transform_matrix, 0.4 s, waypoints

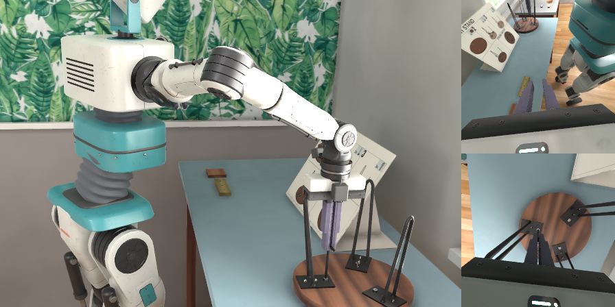R 245 -611 123, 0 0 -100, 88 -48 0, 4. L 386 205 288, -13 -70 -71, -98 18 0, 24. Base. Camera -637 -1308 666, 61 74 -29, 77 -63 3
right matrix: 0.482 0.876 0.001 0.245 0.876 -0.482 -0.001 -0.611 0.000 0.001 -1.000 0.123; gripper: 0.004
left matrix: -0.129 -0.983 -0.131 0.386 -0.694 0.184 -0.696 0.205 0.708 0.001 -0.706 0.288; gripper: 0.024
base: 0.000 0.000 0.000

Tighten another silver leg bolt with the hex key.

right matrix: 0.976 0.217 -0.001 0.246 0.217 -0.976 0.001 -0.612 -0.001 -0.001 -1.000 0.122; gripper: 0.000
left matrix: -0.129 -0.983 -0.131 0.386 -0.694 0.184 -0.696 0.204 0.708 0.001 -0.706 0.288
